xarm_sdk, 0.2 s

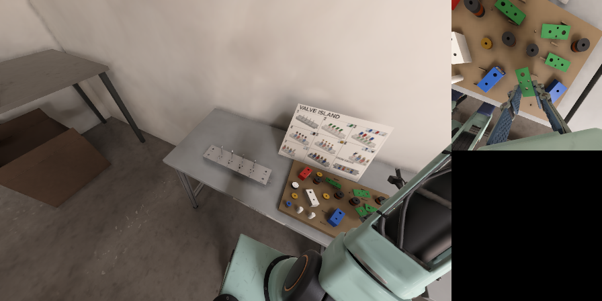R 380 -286 68, 2 1 -100, 57 -82 0, 30. Base. Head 24 50. Camera -10 166 694, 59 26 -77, 40 -92 0
arm.set_servo_cartesian([379.7, -286.1, 67.8, 179.8, -1.1, 35.0])
arm.set_gripper_position(186)
base.move(0.0, 0.0, 0.0)
head.move(23.7, 50.1)

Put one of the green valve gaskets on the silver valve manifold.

arm.set_servo_cartesian([387.9, -277.4, 68.0, 179.8, -1.0, 44.2])
arm.set_gripper_position(135)
base.move(-0.1, -0.2, 0.0)
